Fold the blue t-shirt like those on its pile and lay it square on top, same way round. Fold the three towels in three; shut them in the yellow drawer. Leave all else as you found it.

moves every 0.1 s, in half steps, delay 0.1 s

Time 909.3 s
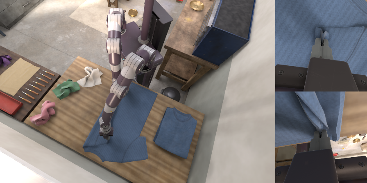C568 R487764378518591538410500544004e476647380 L461764253499591458400500501004e487660317

hold
R506500500500500500540 L508498502500500500540
R512498499500500500540 L514496503500500500540
R514498497500500500540 L518494501500500500528
R512498497500500500513 L518496503
R510498497 L518496503
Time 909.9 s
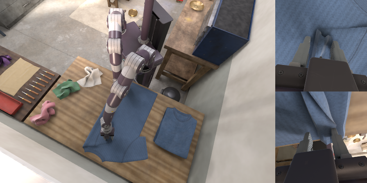C568 R489764377518591538410500544047e478647380 L464763253499591458400500501046e488659317

R510496497 L518494503
R512496497 L518494503
R512496497 L518494501
R510496499 L518494501
R510496499 L516494503
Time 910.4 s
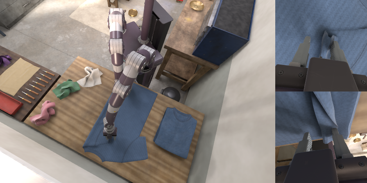C568 R492763375518591538410500544047e480647380 L468763253499591458400500501046e491657317

R510496497 L516494503
R508496496 L516494503
L510494503
R502498502 L504496502
hold
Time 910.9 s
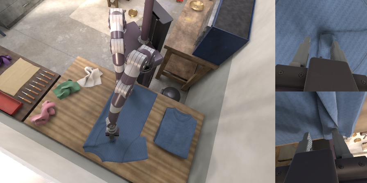C568 R494762374518591538410500544047e482647380 L472762253499591458400500501046e493656317

hold
hold
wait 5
R496482502 L502476502
R490464501 L502452502
R478454503498500500500 L500434506500502500500
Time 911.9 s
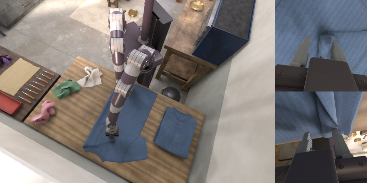C568 R493758374518591538410500544047e481643381 L472757253499591458400500501046e493651317

R464452506496502502500 L498422508502506500500
R443458513494504504500 L495420510504508502500
R425464518494506506500 L495426514504508502500
R413468521494506506500 L493432520504508502500
R406472525492506506500 L491434524506510502500
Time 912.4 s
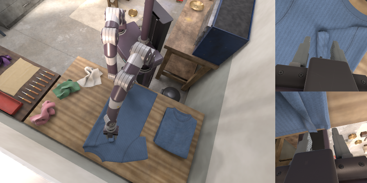C568 R476748377517593531412500548047e468630385 L470737256495592460400498508046e495632319

R405470523492506506500 L490436527506510500500
R409468521492508508500 L490440531506510500500
R413464519489512509500 L492444542508512498500
R415460515487516513500 L491444552510516497500
R417458513487518515500 L490446564510516495500
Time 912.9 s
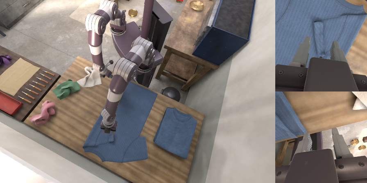C568 R450739382514597519418500557047e452619395 L467721265491594467402498520046e496615325

R419458511485518513500 L492448572510516495500
R419456511485518513500 L491450580512516495500
R417454513485518515500 L491452586512516495500
R415454515485518515500 L491456588512516495500
R417456517487518513500 L491462586510516495500
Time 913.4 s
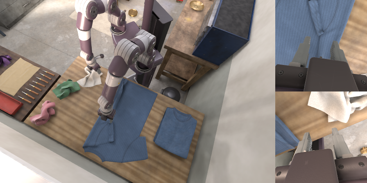C568 R427727385504600503429500570047e443608409 L465708287491597477406500534046e498601338

R417460519489520513500 L489466584510516495500
R417462521491520516500 L489468582512514497500
R415460523491520516500 L489468582512512497500
R416460525493522514500e493490522 L487470581510512497500e504468536
R416462527493522514500 L487472581510512497500
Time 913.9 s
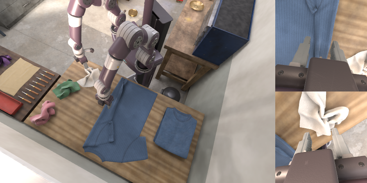C568 R404716391492600495444499583047e438602421 L462699308492599486411500546046e500592351

R414464527491522516500 L487476583510512497500
R414464527491522516500 L485478585510512499500
R416464529493520514500 L487480583510512499500
R433472524495516512500 L490484570508510498500
R453480517495512510500 L491490550506508498500
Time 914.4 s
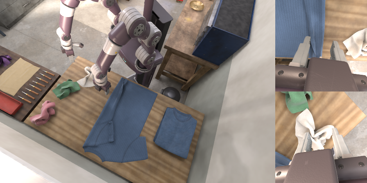C568 R383707399479597490460500592047e434599429 L458694330494600494416498555046e503588361

R473488508 L497496526506504498500
R492494504
L502498502
hold
hold
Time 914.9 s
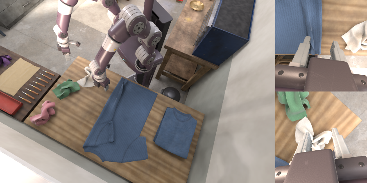C568 R379705400476597490463501593047e433599430 L457693333494600496417497556046e503587361

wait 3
R502498500
hold
hold
B500500502
B501500507
B501500513
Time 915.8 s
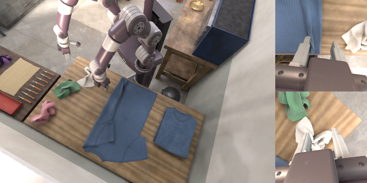C568 R379705398476597490462501592047e433599429 L458693333494600496417497555046e503587361

B502500521
B503500528
B503500535
B503501541
B504501548
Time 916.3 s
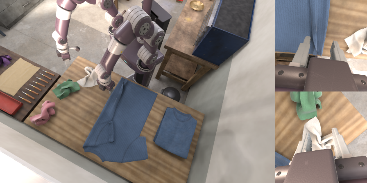C568 R382705382478597487451501587047e432599419 L468693326495600496411497545046e509587360

R504498500 B505500554
B505500559
B505501563
B506501568
B506500572
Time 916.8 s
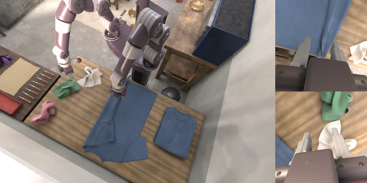C568 R393706351481597482432501574047e433599398 L489693316496600495403497524046e522587359

B506500575
B507501578
B507501580
B507501582
B507501581
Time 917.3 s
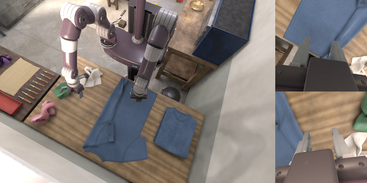C568 R417706316487597478413500550047e441599373 L520693311498600494400497493046e538587362

B507501582
B507501582
B507501580
B507501579
B507501576
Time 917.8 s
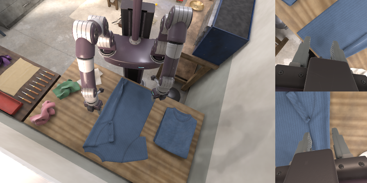C568 R452705289495597475402500521047e458599351 L551693316500600493407497463046e553587370

B506500573
B506500569
B506501565
B505501560
B504500554
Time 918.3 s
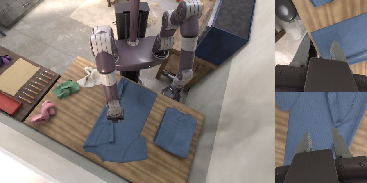C568 R487706276502597474400500495047e476599337 L575693328501600494420497440046e563587380

B504500549
B504500543
B503500536
B503500530
B502501523
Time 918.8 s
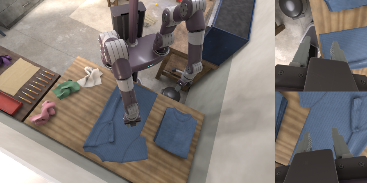C568 R509705272506597475402500479047e489599331 L588693338502600494430497428046e568587387

B501501516
B501500509
hold
hold
hold
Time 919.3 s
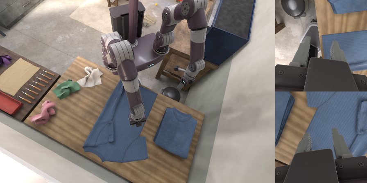C568 R514705272507597475403500476047e491599330 L590693340503600494433497426046e569587389

hold
hold
R502506494498500500494 L494510504502506500494
R507518482496502500500 L486522503502514500500
R512528473494502500496 L480536503504522500494
R514534465492502498500 L474546504506528500500
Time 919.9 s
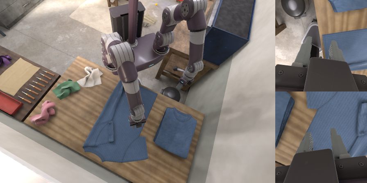C568 R515708269506596473403500477038e493603326 L588697340502600495427498431038e569589386

R514538461492504498500 L472548506506530500500
R512538463492504498500 L472548506506530500500
R514536463490502497500 L472548506506530500500
R514536463490502499500 L472548506506530500500
R514538461492504500500 L472548506506530500500
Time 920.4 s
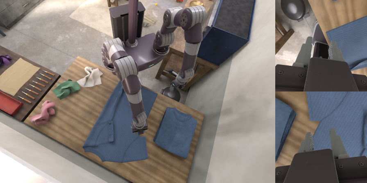C568 R519719258507594466402500479039e497614318 L581711341502600501411502455038e569596375

R516538461492504498500 L472548506506530502500
R516538461490504497500 L472548506506530502500
R514536461490504497500 L472548506506528500500
R514536463490502497500 L472548506506528500500
R514536463490502499500 L474548506506530500500
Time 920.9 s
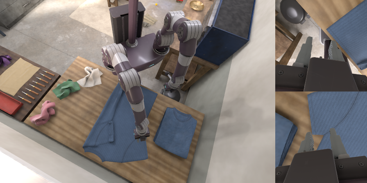C568 R523730247507591459401500483039e501628312 L573725342502600508402503482038e566605365

R514536461490504499500 L474548506506530500500
R514536461490504497500 L472548506506530502500
R514538461492502498500 L474548504506530502500
R514538461492502498500 L474548506506530500500
R516536461490502497500 L474548506506530500500
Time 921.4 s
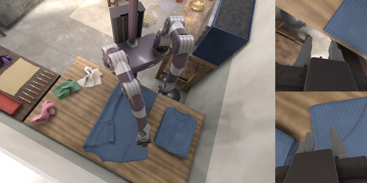C568 R527742235506588453401500486039e503645308 L566739343504599514401503512038e561617355

R516536461490504499500 L472548506506528500500
R514536461490504499500 L472548506506528502500
R514534463490502497500 L476546505504528502500
R512528469492502498500 L480536503504524500500
R509518478494502500500 L486524505502518500500
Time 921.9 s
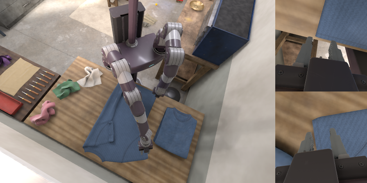C568 R532752224506584447401500489039e505663306 L559753344508598518408501538038e554629349

R505508490 L492512506
R500500498496500500500
L500498502500500500500
R500496502
hold
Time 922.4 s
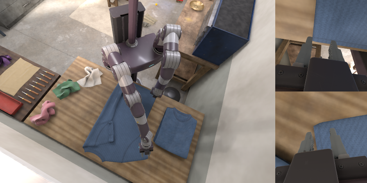C568 R532754222506583444401500489039e505667306 L557755345509598519410500544038e553631348

hold
hold
L502500502
R502496502 L504500502
hold
R500496504
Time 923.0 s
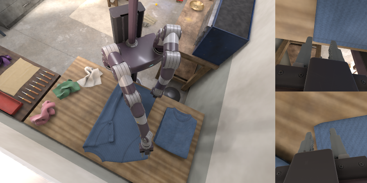C568 R533754222506583444401500489039e505667306 L558755345509598519410500544038e553631348

hold
hold
R500506502 L498506504
R498516502 L498516504
R498526504 L498526504
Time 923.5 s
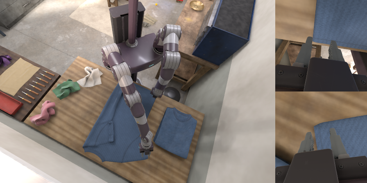C568 R532756222506583444401500489039e505668306 L558757345509598519410500544038e553633348

R498530502 L496532502
R498534504 L496536502
R498532504 L496536504
R498526504 L498528504
R498518502 L498518504
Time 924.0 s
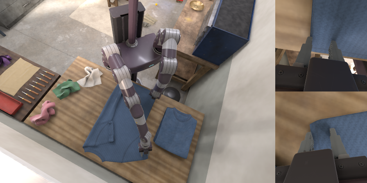C568 R532764222506583444401500490039e504678307 L557766345509598519410500544038e552641345

L500510502
hold
L500504500
R498516506
R496516506502500500494 L500504502500500500494
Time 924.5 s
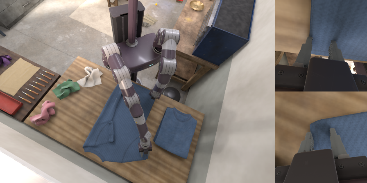C568 R532764222506582443401500489039e504680307 L556767345509598518410500544038e552642345

R492514504 L496504502
R488514503502500500494 L494504504500500500494
R490516505502500500494
L498504502500500498497
hold
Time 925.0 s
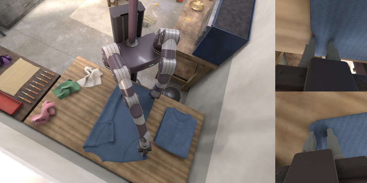C568 R531764221507582443401501489027e504679306 L556767346509598518410500544024e551642345

hold
hold
hold
R490516505502500502494 L496504504502500500494
R486516505 L492504506
R488516505504500500494 L494504504500500500495
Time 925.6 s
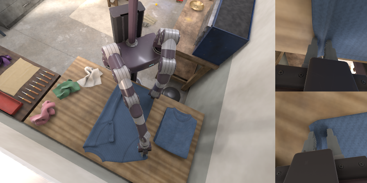C568 R531764221506582443401500489021e503679306 L555767346509598519410500544017e551642345

hold
R494516508502502502497
hold
hold
hold
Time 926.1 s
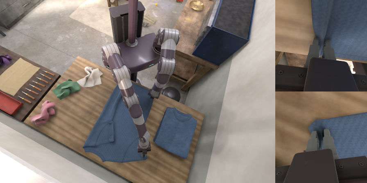C568 R530764221506582443401500490014e503679306 L554767346509598518410500544013e551642345

R490516507504500500495 L494504504500500500495
R486516507 L490504505
R486514507502500502497 L494504506502500498497
hold
R494516508504500502497
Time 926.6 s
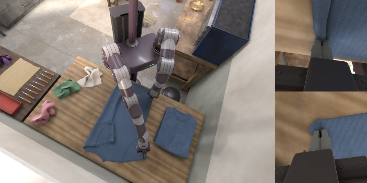C568 R529764221507582443401501489005e503678306 L553767347509598518410500544004e549642346

hold
hold
R492500508502504500500 L500500504502500500504
R490484507504508500500 L498494504
R490460507502510500504 L496486504504500498500
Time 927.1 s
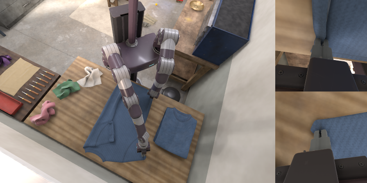C568 R528764222505583444400501491003e503675306 L553767347509598519410500544004e549642346

R489438509502512500500 L496480506504500498500
R485434513504514500500 L496478508504500498500
R481438515504514500500 L494478506504500498500
R473442514502516500500 L492480506504500498500
R467444516502516500500 L492480508504500498500
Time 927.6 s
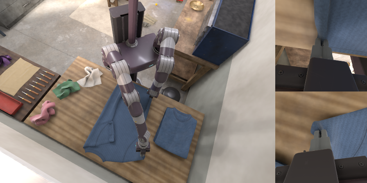C568 R524749224499584445400501503003e502658307 L552762347511597523410500544004e547637347

R461448520504516500500 L489480509506500498500
R459452524504514500500 L485482509506500498500
R454454525504514500500 L485484509504500496500
R450458525504516500500 L485484509504500498500
R448462527504516498500 L483486511504500498500
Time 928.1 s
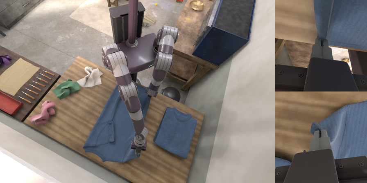C568 R513736229492585448401502517003e497642310 L548757349514595527410500544004e543634348

R448466529502514500500 L483488511504500498500
R446472531502514500500 L483488511504500498500
R444476531504514500500 L483490511504500498500
R442480529504514500500 L481492511504500498500
R442482531502514500500 L481492511504500498500
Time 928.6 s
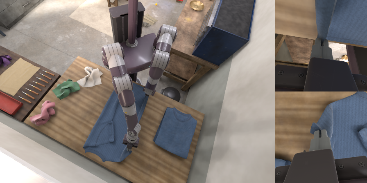C568 R498728236487586451405502530003e490632315 L543754352516594531410500544004e538632349

R442486531502514500500 L481494511504500498500
R442492533504514500500 L481496513504498500500
R442498533504514500500 L481498513504500500500
R442502531502514500500 L481500513
R442504531502514500500e476490505 L481500511e492502504
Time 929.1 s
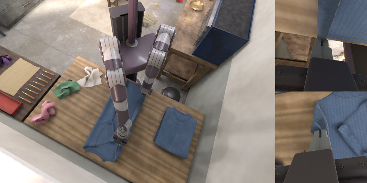C568 R481726244481587455409502542003e482627319 L538753354517592534410500544004e533632351

R442506531502514500500 L481500511
R444510531502514500500 L483502513502498500500
R446516531502516500500 L483504513
R446522529502516498500 L483506511500500500500
R448528529502514498500 L483508511
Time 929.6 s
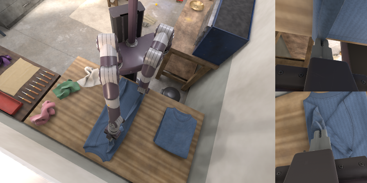C568 R465730251476588459416502554003e475628320 L532754357517592535410500544004e529633352

R450530527502514500500 L483510509502500500500
R454534525502516500500 L485512509
R459540524502516500500 L487514509502500500500
R463546522502516500500 L487514509
R467550518502516500500 L490516507
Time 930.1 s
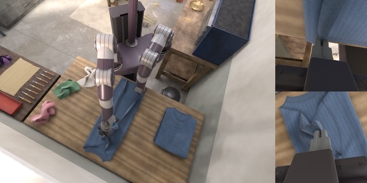C568 R452741258472590465424502565003e470636320 L528757359518591537410500544004e525638352

R475550515502514500500 L492518508502500500500
R481554515502516500500 L496518506
R485556511502516500500 L496520504
R492546508500512500500 L498516504500500498500
R498534506500508500500 L500512504
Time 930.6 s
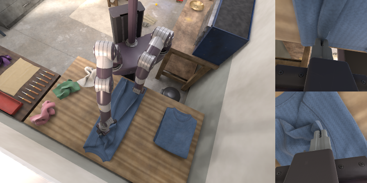C568 R445757261468591472435500576003e468649317 L526763360518591538410500544004e523643352

R500516504500504500500 L500506504500500500500
hold
L502498502
hold
R502498502
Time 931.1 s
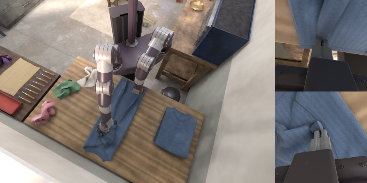C568 R445760261467591473437500577003e468652317 L526764360519591538410500544004e523644352

hold
R502498502
hold
R502498502
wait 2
R498498506500502500539 L496498506500500500538
R495496510 L490498507
R493494512 L488498507
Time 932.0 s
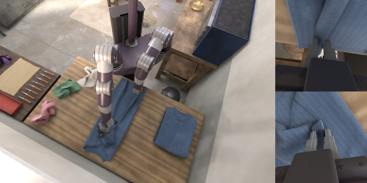C568 R445760262467591474437500578042e468651317 L525764361519591538410500544042e522644352

R493494514 L490496507
R493494512 L489496509
R493492512 L487494509
R491488512 L485490509
R491482512 L483486509
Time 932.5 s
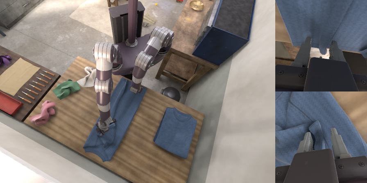C568 R442758264467591473437500578042e466649319 L521762362519591538410500544042e519643354

R495476514 L487482509
R499468512 L494480506
R503462514500500500500 L498478500
R507456516 L498478496
R509450521 L496476492
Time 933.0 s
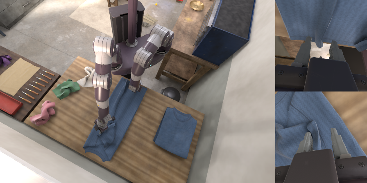C568 R442750268467591473437500578042e466641323 L519757363519591538410500544042e519638356

R509448521 L496476492
R505468514 L498484496
R502488506
hold
hold
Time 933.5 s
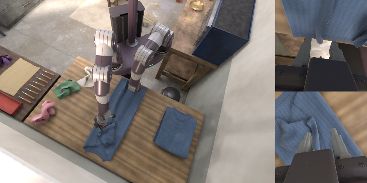C568 R443743270467591473437500578042e467634326 L518754361519591538410500544042e519635356

R519484511502492498500 L510490495498496502500
R539466522504484498500 L523478487496492502500
R558448531506476496500 L537466480492488502500
R574438538508470496500 L546458473490484501500
R578436541508468494500 L548456469490482501500
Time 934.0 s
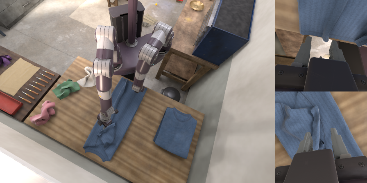C568 R455733276474592472425498566042e471623332 L525747356514593535406500535042e527628355

R578438543510466495500 L548452469490482499500
R576442540510468495500 L548452471490482499500
R574446538510468495500 L548452473490482501500
R574450538510466495500 L550450473490482501500
R572454540512466495500 L552448475490482499500
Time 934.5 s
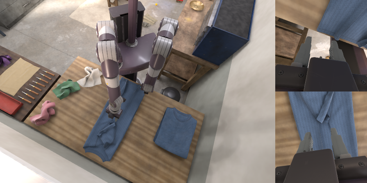C568 R476717287486595474408497539042e478604339 L538734348506596527402501518042e542614357

R570458540512466497500e519458519 L551448479488478497500e546460533
R568460538512466497500 L549446479486476497500
R566462538512466497500 L549444479486476499500
R564464538512466499500 L551444481486474499500
R564466536512466499500 L551444479486474497500
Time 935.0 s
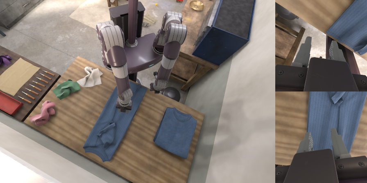C568 R494707297495598481400496507042e483594345 L552720342501599516400502495042e554603367

R564466536512466499500 L551442481486474497500
R562468536512466499500 L551442483486474497500
R560470534512466499500 L551440483486474497500
R558474533512464497500 L553438485486474497500
R554478533512466497500 L551440487488476497500
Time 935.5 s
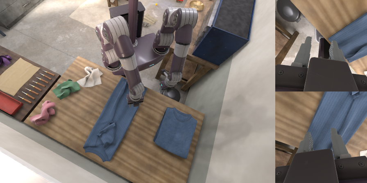C568 R511698306500600491403497474042e487590351 L566704336500600502405501470042e562593379

R545482527510472499500 L541450490490480497500
R531488518508480498500 L528464494492486498500
R515494511 L516480497496492500500
L504492498
hold
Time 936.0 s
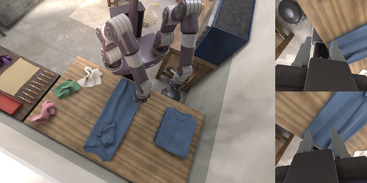C568 R519696310501600497408500460042e489590351 L573696334501600497409499460042e563590385

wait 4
R498498502
hold
hold
hold
B500500498
B500501491
